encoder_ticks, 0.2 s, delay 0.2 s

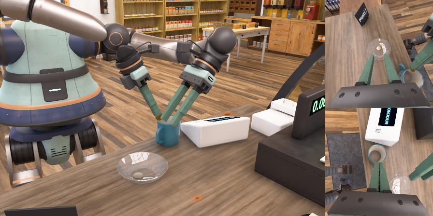R joints 124 -18 -120 71 -42 43 -20, 419 222 988, 15 42 -90, 99 -2 15, 1. L joints 78 46 -59 73 111 -89 120, 532 202 1015, 4 -65 -76, -100 -5 -1, 29. Torso joints 308. Camera 1078 -116 1299, -81 44 -38, 47 88 1
3464,1841,683,2856,1567,2535,1818,1,2938,2575,1380,2879,3308,1038,3417,29,308

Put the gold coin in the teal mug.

3447,1822,707,2831,1546,2561,1900,0,2938,2575,1380,2879,3308,1038,3417,29,308
